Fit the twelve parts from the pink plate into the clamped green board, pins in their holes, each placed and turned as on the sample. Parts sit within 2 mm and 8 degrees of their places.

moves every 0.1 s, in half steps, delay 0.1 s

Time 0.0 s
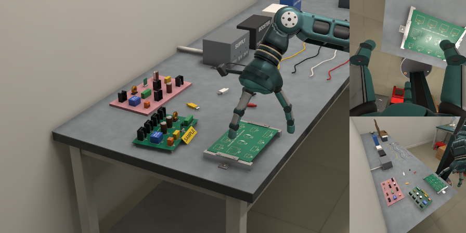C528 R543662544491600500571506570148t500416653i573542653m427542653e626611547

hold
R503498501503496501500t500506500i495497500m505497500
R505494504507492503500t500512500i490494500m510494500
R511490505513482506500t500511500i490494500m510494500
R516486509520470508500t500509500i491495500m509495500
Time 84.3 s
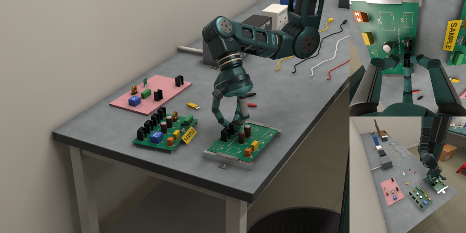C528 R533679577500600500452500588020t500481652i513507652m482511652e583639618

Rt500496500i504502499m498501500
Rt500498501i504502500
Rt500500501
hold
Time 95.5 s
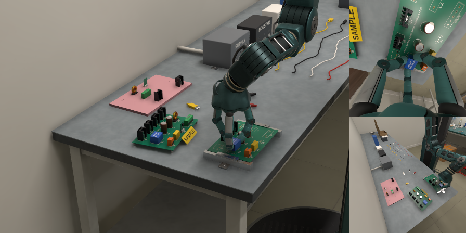C528 R530680556500600500575500434023t500490653i521512653m478513653e577621600

hold
hold
hold
hold
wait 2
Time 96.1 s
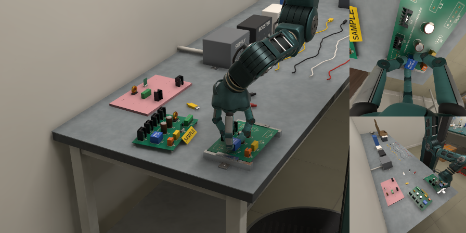C528 R530680556500600500575500434023t500490653i521512653m478513653e577621600

R500500500500498500500
R498502500500496500500
R498502500500496500500
R498504500
R500506500
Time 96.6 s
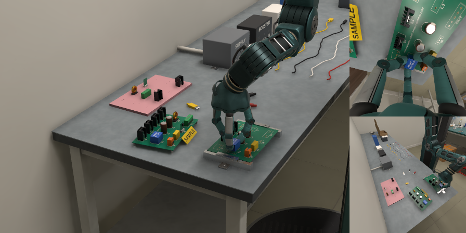C528 R530680556500600500576500435023t500490653i521512653m478513653e577621600

R500506500
R500506500
R500506500
R500504500
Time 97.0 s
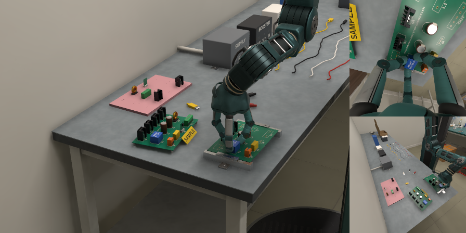C528 R530681556500600500576500435023t500490653i521512653m478513653e577621600

R500504500
hold
hold
Rt500495499i504502500m496502500
Rm495503500
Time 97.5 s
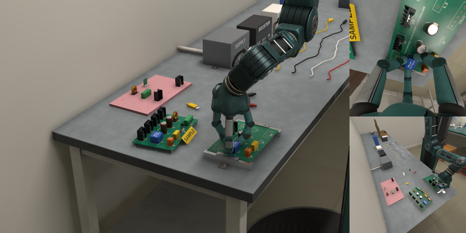C528 R530682556500600500576500435023t500490653i521512653m478513653e577621600

Ri504502499
Rt500494500i504502500m497502500
Rt500497501i502501500
R500500500t500499501
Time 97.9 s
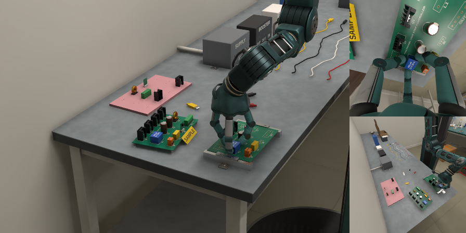C528 R530682556500600500576500435033t500485652i525514653m473515653e577621600

hold
Rt500501500
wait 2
R500490500t500488500i499499500m503498500
R500478500t500486500i500500499m501499500
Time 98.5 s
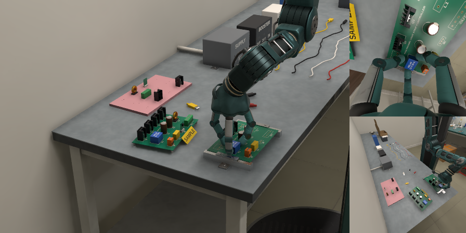C528 R530682556500600500576500435035t500484653i526515653m473516653e577621600

R497458504
R490442512498502502500
R465440537488510512500i501500500m500500499
R442450565479516525500
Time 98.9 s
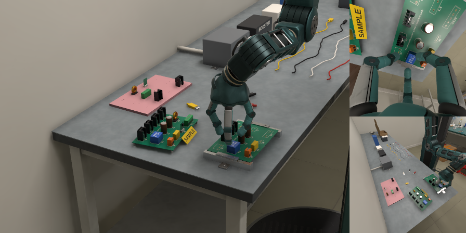C528 R529674556500600499576500435043t500470653i525515652m474515653e577621601

R426468589473522538500
R419484602471526548500
R421496606475526550500
R422500608483526550500
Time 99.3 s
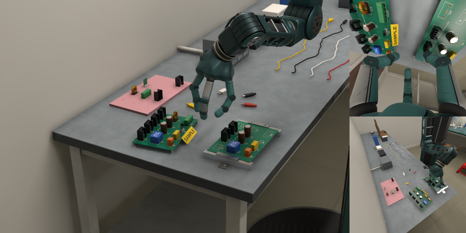C528 R513666573474595483565504424043t500470653i526515652m474515652e585624616

R424502609492526543500
R426502609498526532500
R428502613505528515500
R431502616510528500500
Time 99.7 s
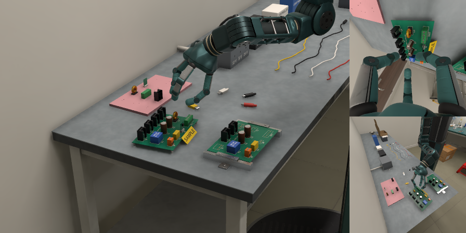C528 R497666596445582484547515413043t500470653i526515652m474515652e594624624

R435500619511526486500
R438500621509526471500
R440500624505526458500
R444502626502524452500
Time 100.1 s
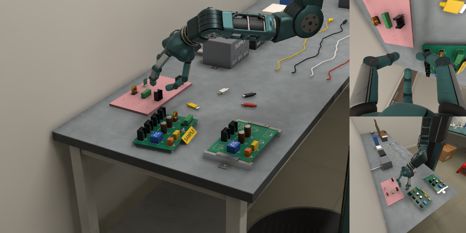C528 R483666622450587499531517407043t500470653i526515652m474515652e582624620

R449506629497522449500
R456512626493522448500
R466518612493520458500
R476524589495516471500
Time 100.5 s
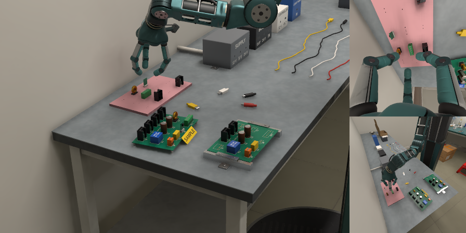C528 R474668648485599502520505402043t500470653i526515652m474515652e551615625

R488534559497510483500
R495536532499506494500
R500532510
R502522502
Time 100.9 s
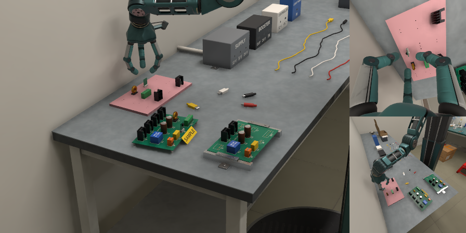C528 R470674662500600499512499401043t500470653i526515652m474515652e536604632

R500514500
hold
hold
hold
